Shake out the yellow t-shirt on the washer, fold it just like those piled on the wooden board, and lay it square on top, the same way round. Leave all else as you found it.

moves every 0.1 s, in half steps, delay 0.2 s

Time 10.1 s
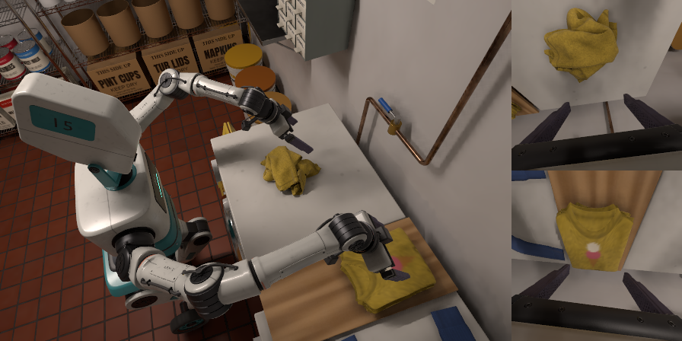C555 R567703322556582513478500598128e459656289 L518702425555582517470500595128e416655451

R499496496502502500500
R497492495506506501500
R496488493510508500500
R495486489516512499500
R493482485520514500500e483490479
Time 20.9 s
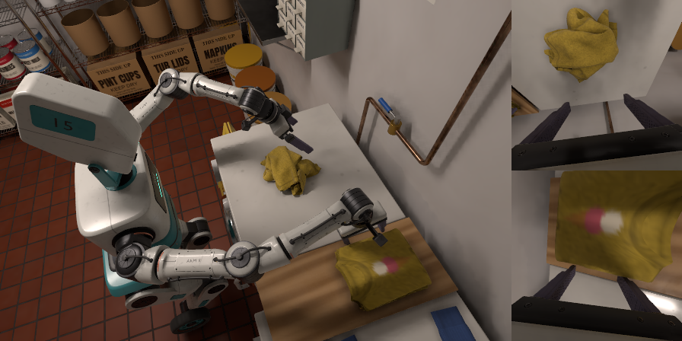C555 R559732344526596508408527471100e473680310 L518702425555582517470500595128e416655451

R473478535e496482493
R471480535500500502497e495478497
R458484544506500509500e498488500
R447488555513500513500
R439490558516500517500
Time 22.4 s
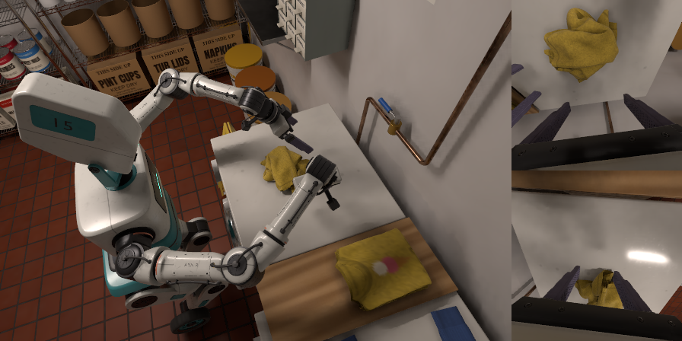C555 R520721382498594534403506478080e473678306 L518702426555582517470500595128e416655451

R488498511503500503500
hold
hold
hold
R500500500
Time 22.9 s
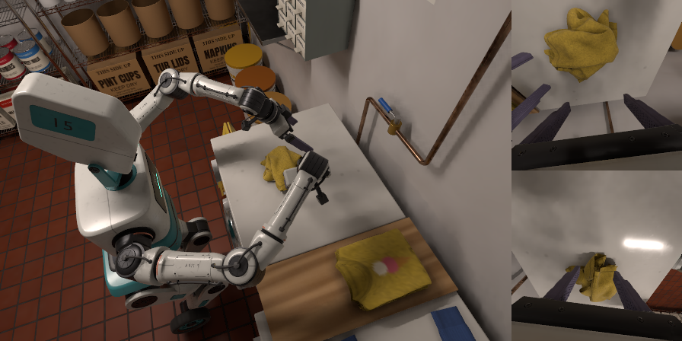C555 R513719390491591541402500479080e473679307 L518702425555582517470500595128e416655451

R500506500498498500500 L492498510500508498500
R500514500494496499500 L473494524501520496500
R500520502489496496500 L459490536501528494500
R500522502489496496500 L455488539499532494500
R502522500489496496497 L455490537499534494500
R502524500489496496500 L457492536499532494500
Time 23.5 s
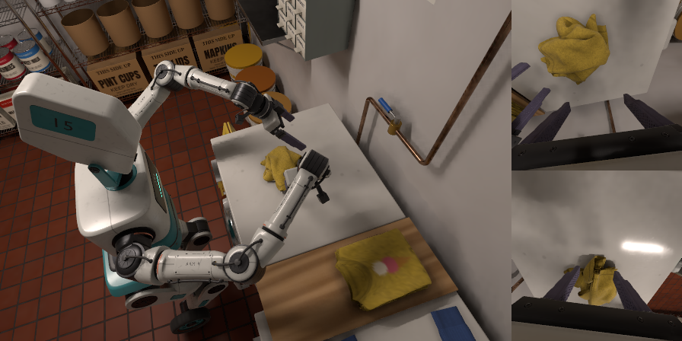C555 R512722390491593536403499476080e473679309 L513701430559580511482500598128e409653463

R500522500489496496500 L455492539501532496500e444516570
R500522500489494496500 L455490539501532496500
R500522500489494496500 L455490537499532494500
R502522500487496497500 L455492537499532494500
R500522502 L456490534499530496500
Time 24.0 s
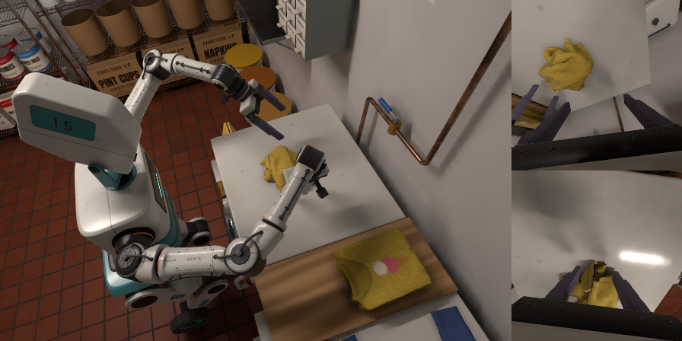C555 R513728390492596526404500472077e473679313 L500698440564576491513500599128e393658484

R499522504496498499500 L461490529499526496500
R499524504 L467492526499524496500
R499522506500500500500 L467492526497522497500
R497522507 L467492526498522498500
R497522507 L467492526499522496500
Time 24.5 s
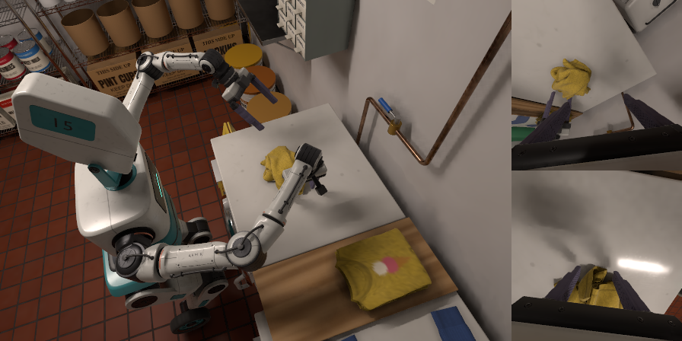C555 R513734390494598520405500470077e474681317 L489696449563573473539500592128e380667496

R499518504 L476494520499518496500e476510511
L488498509e489502505
R500502500
hold
R500500500500500500480
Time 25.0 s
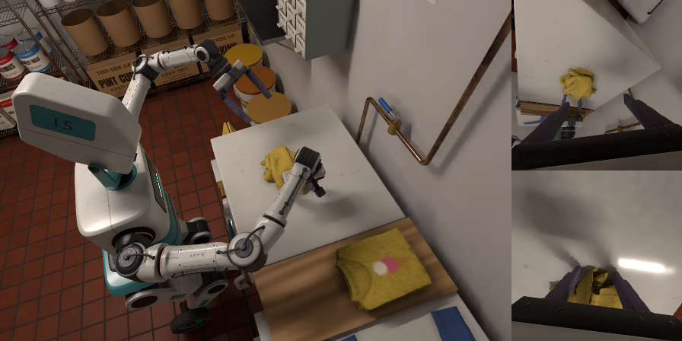C555 R512739392493598520405500470077e474683317 L482694454560570462554499584128e373671500

hold
hold
hold
R500500500500500500481
hold
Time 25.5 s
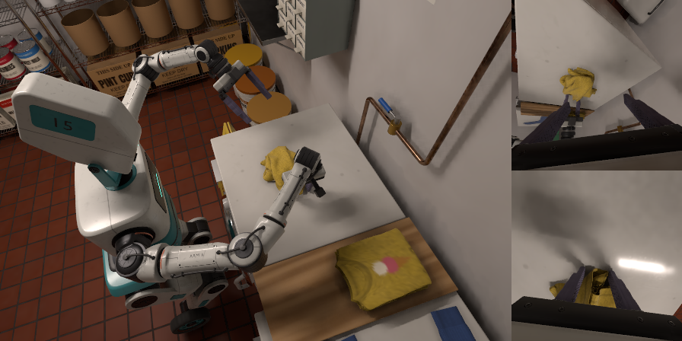C555 R512739392494598520405500470057e474683317 L482694454560571462554500584128e373671500

hold
hold
R500500500500500500490
R500500500500500500490
R500500500500500500490
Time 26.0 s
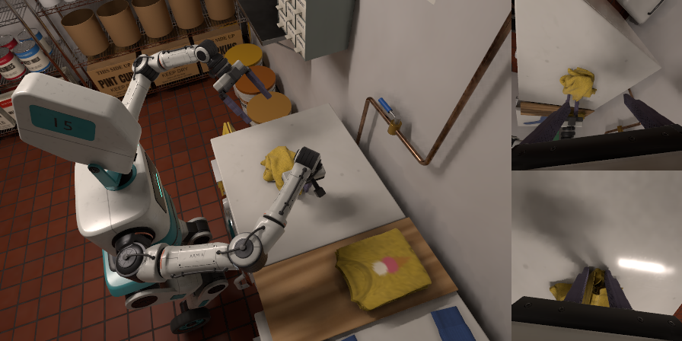C555 R512739392494598520405500470029e474683317 L482694454560571462554499584128e374671500

hold
hold
hold
R500500500500500500491
R500500500500500500491
R500500500500500500495
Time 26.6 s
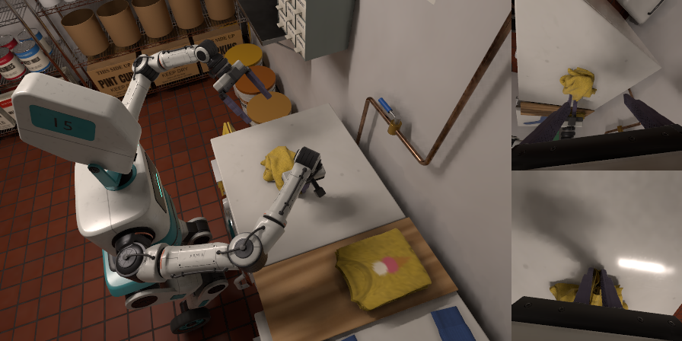C555 R512739392494598520405500470009e474683317 L482694454560571462554499584128e374671500

hold
hold
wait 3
R498478500502502502500
R495454503504502501500e494476493
R495444503506504501500
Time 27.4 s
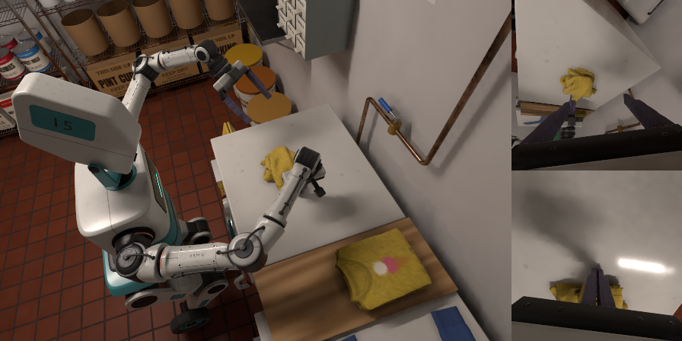C555 R512739392493598520405500470003e474683317 L482694454560571462554500584128e374671500

R493446504507504503500
R492446502
R492442502506504501500 L500498500
R491432506511508502500 L494496501498504498500
R490420508515510503500 L490492502497508497500
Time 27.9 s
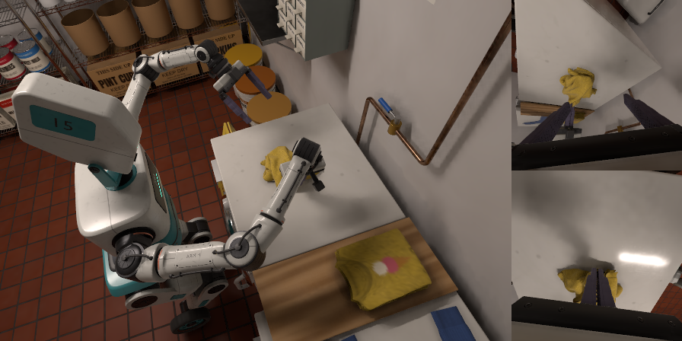C555 R510723393493596526404500473003e473678316 L482694454560571462554500584128e374671500

R488414509517512502500e490468482 L489490505495508497500
R487412507516514500500e490466482 L489490505495508497500
R489412506516514500500e488470484 L490490502497508497500
R490414508516512500500e489472488 L491490504497510495500
R490414508517512502500e488470490 L489490505495510495500
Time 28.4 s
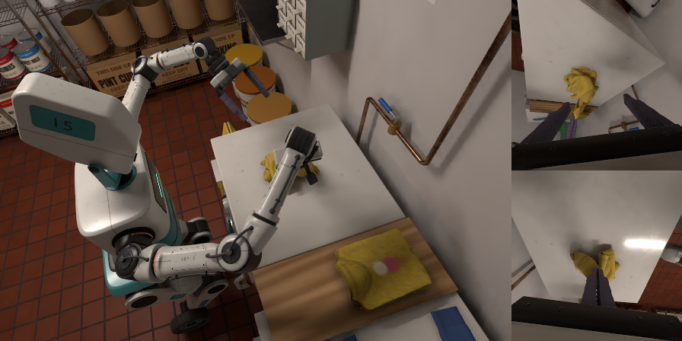C555 R507701394495592539401502484003e471670312 L479692455559568456559500581128e372673501

R488412509517512502500 L489490505495508497500
R488412509516514500500 L488490503497508497500
R490412508516514500500 L488490503497508495500
R490412508518512500500 L489490505495508495500
R490412508518512500500 L489490505495508497500
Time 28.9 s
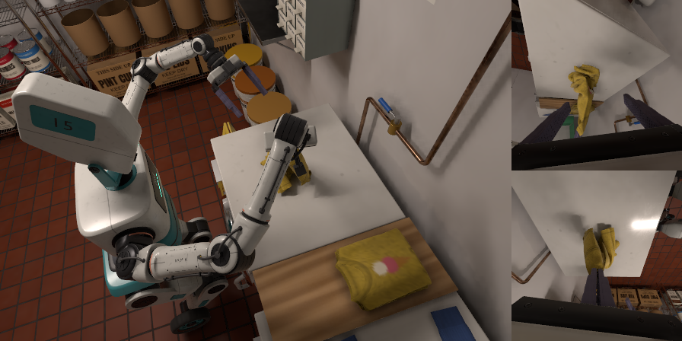C555 R504677397500584554400502496003e468662310 L476689455558564449566500575128e369675502

R489412506516514500500 L490490502497510497500
R489412506517514502500e480464502 L488490503497510495500
R489410506516512500500 L489490505497508495500
R489416506516512500500 L489490505495508497500
R495450505510508500500
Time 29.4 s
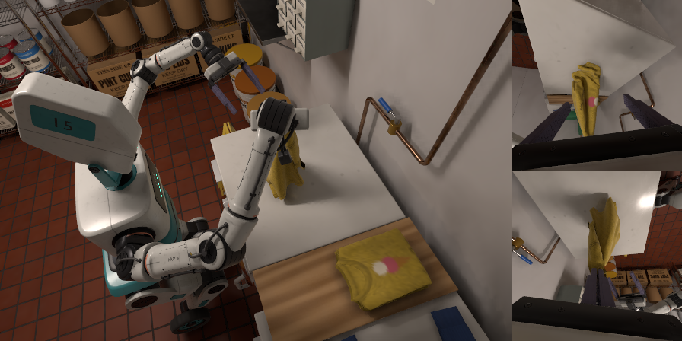C555 R501653398506575566400500509003e464654310 L473686456556559442572500569128e368678503

R500484502
hold
R500500500
hold
hold
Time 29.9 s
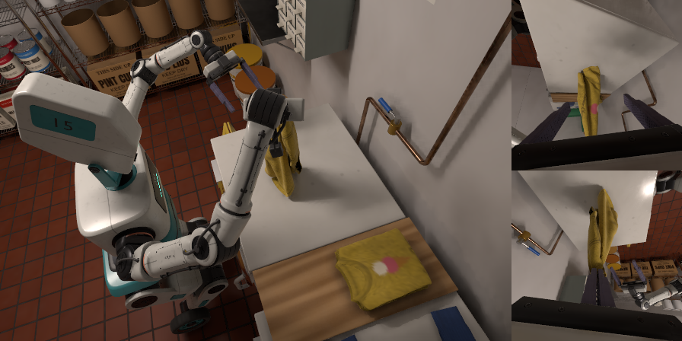C555 R500644399509571570401500513003e461650311 L472685457555557439574501567128e367679504

hold
hold
hold
hold
hold
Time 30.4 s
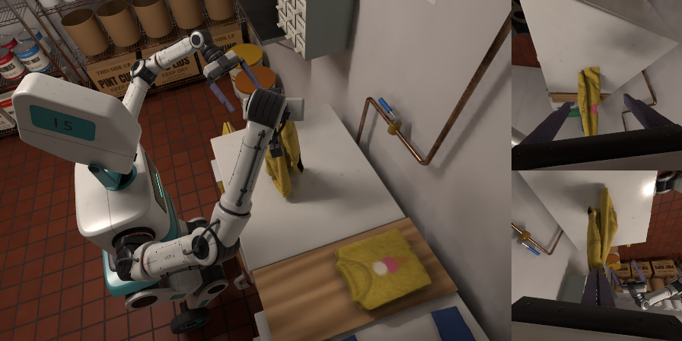C555 R500644399509571570401500513003e461650311 L472685457555557439574501567128e367679504

hold
hold
hold
hold
hold
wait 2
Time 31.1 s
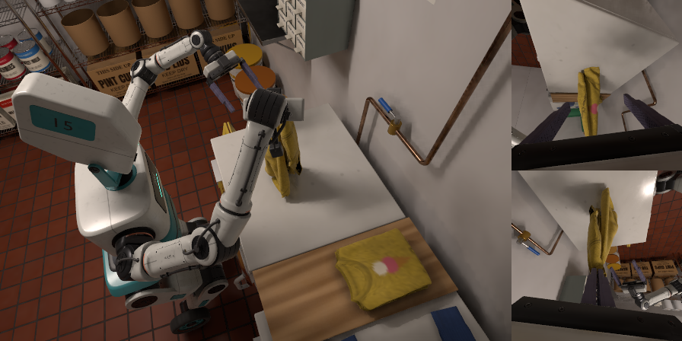C555 R500644399509571570401500513003e461650311 L472685457555557439574501567128e367678504

hold
hold
hold
hold
hold
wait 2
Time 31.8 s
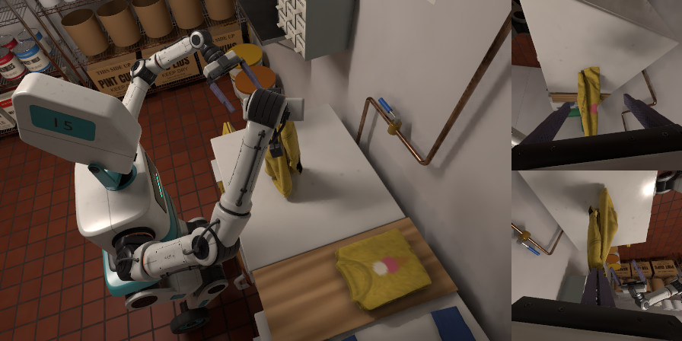C555 R500644399509571570401500513003e461650311 L472685457555557439574501567128e367679504

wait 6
R500496500
R500492500e499490496 L500502500e494492501
R500486500e499484494 Le492488502
R500480498e501480496 Le493488504
R500476500e500478498 Le493486504
R500472500e500472498 Le493482504
R500466500e500468498 Le491480504
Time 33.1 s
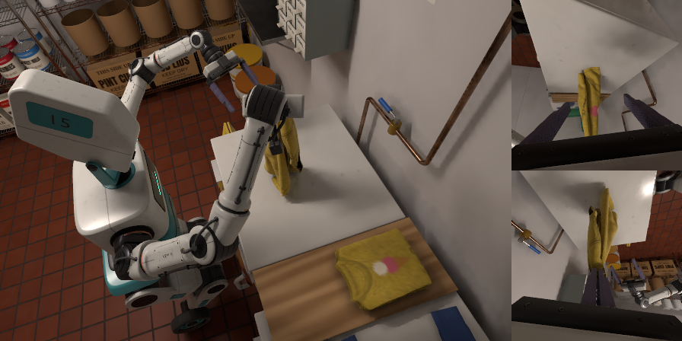C555 R500641399509571570401500513003e461647311 L472685457555557439574501567128e366676504

R500462500e500464498 L500502500e491478504
R500460500e500462498 Le491476504
R500458500e500460498 Le491474504
R500458500e500458498 Le491472504
R500458500e500458498 Le490472502
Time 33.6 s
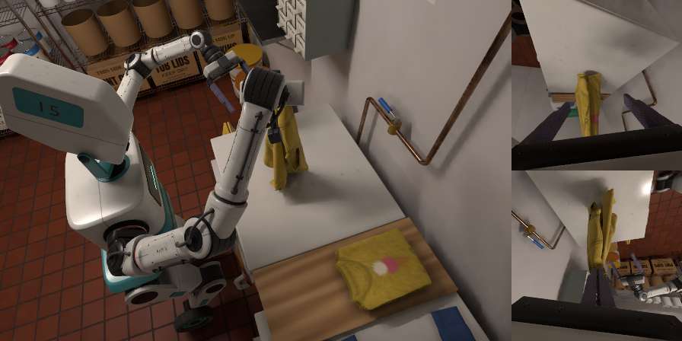C555 R500632399509571570401500513003e461637311 L472685457555557439574501567128e364671505

R500458500e500460498 Le492472502
R500460500e500462498 Le492472502
R500464500e500464498 Le494474501
R500466500e500468498 Le494478501
R500468500e500470500 L500498500e496480501
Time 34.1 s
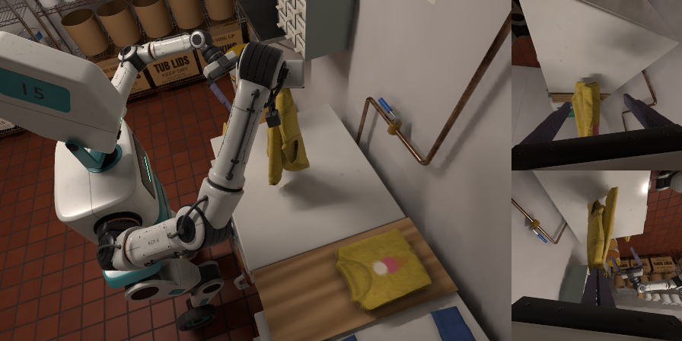C555 R500620399509571570401500513003e461626311 L472685457555557439574500567128e362663506

R500474500e500476500 Le496482501
R500480500e500482498 Le498486500
R500486500e500486498
R502492500 L500498500
hold
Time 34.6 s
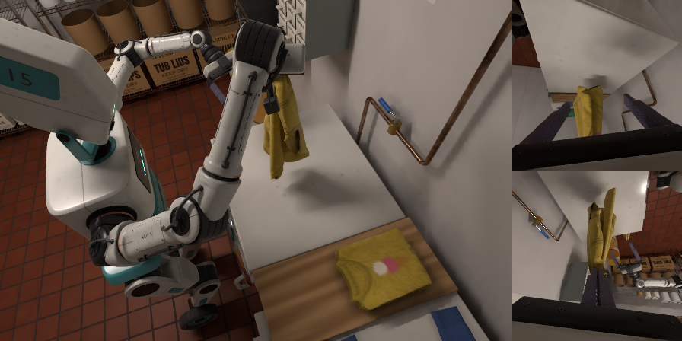C555 R500613399509571570401500513003e461618311 L472685457555557439574501567128e361658506

R500498500
hold
hold
hold
hold
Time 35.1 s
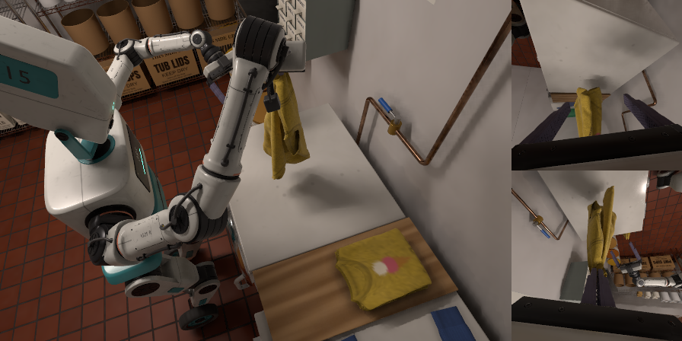C555 R500612399509571570401500513003e461617311 L472685457555557439574501567128e361657506

hold
hold
hold
hold
hold
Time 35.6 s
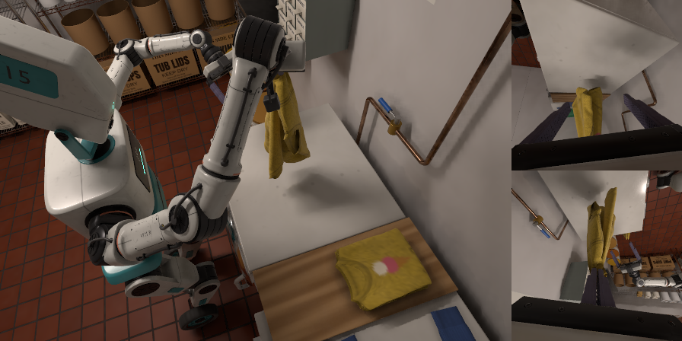C555 R500611399509571570401500513003e461617311 L472685457555557439574501567128e361657506

hold
hold
hold
hold
hold
hold
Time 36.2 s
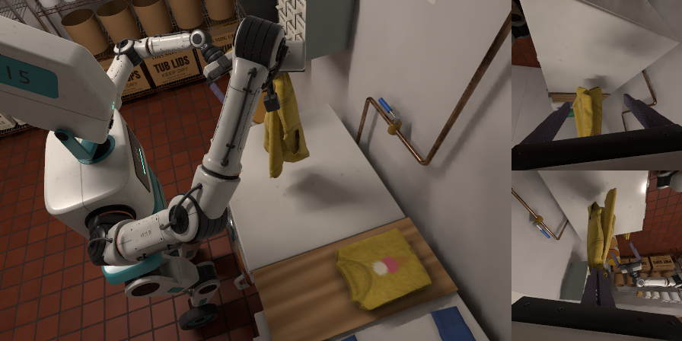C555 R500611399509571570401500513003e461617311 L472685457555557439574501567128e361657506

hold
hold
hold
hold
hold
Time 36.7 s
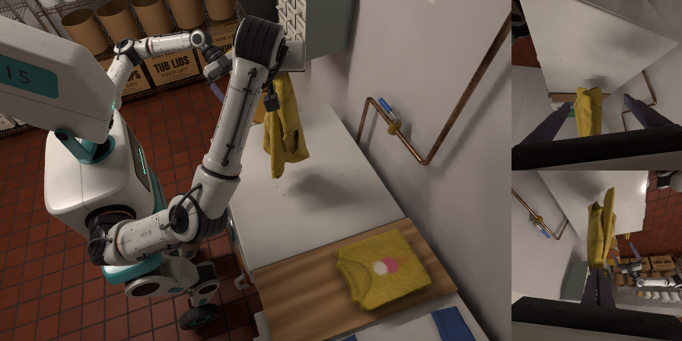C555 R500611399509571570401500513003e461617311 L472685457555557439574501567128e361657506

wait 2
R504500499502512500500 L495502489500496498500
R508500498502524500500 L492504475499494496496
R509498496502530500500 L491504469497492497500
R510498498502528500500 L492504471498492498494
R512500497502528500500 L492504473498492498500
R512500497502528500500 L492504473497494497500
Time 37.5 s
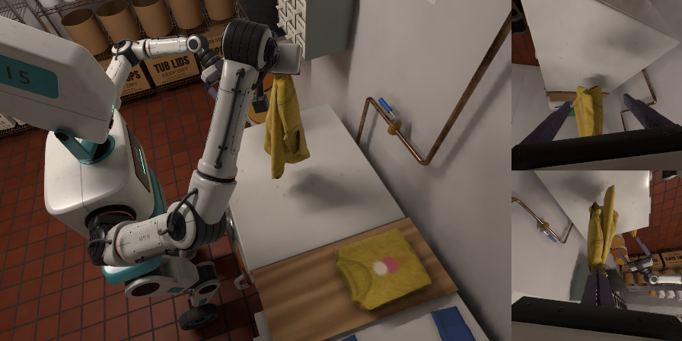C555 R502611399519570569404500527003e460617308 L471686452559556441571500570128e358658506

R509498496502528498500 L492504471497494497500
R509500496502528498500 L492504471497492497496
R509500496502528500500e486484493 L492502473497492497500
R509500494502528500500 L492504471498494498500
R507500494500528500500 L492504471498494498500
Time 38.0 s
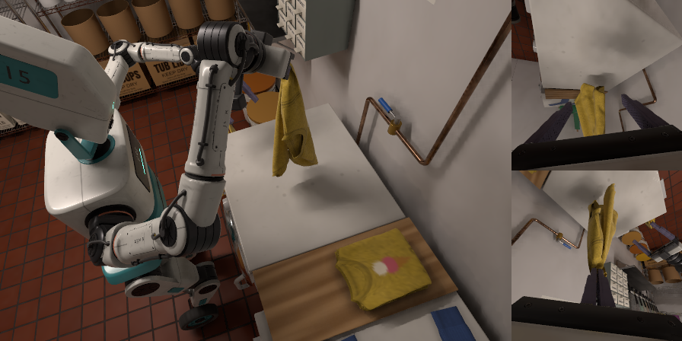C555 R504612398538569562414501552003e458615304 L469687445564553444566499575118e355658506

R509500496500528498500 L492506471497492497496
R509500496502528498500 L492504473497492497500
R507500494502528500500 L492504473497492497500
R507500494502528500500 L492504471498492498500
R507500494502528498500 L492504471498492498496e504490499
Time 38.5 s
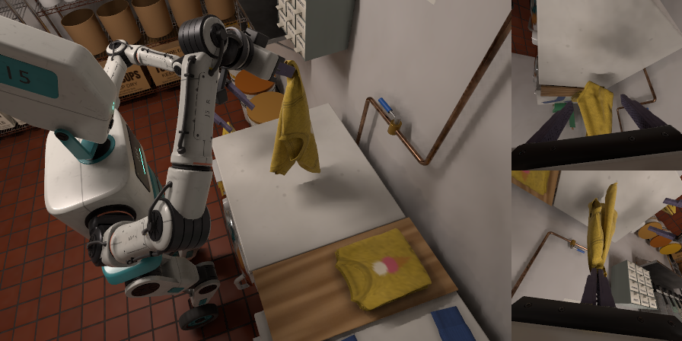C555 R507612397553568551431500572003e455611305 L467688437569550448560500580114e353657506

R509500494500528498500 L492504471497494497500
R507500494500528500500 L492504471497494497500
R507500494502528500500 L500508471497492497500
R507500492502526498500 L508508472499492494496
R508500492500526498500e485482524 L512508471499492494500
